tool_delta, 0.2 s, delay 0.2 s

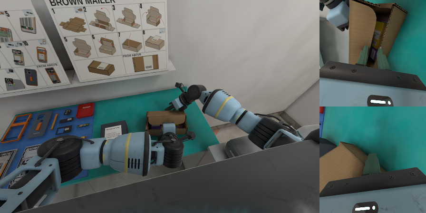R 44 571 477, -62 77 13, 60 36 72, 0. L 35 530 334, -2 57 82, 3 82 -57, 25. Base. Head -13 49. Camera 616, 0 75 66, 100 0 0

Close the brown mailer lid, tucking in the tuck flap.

R499498501500500500501 L500502504500500500501
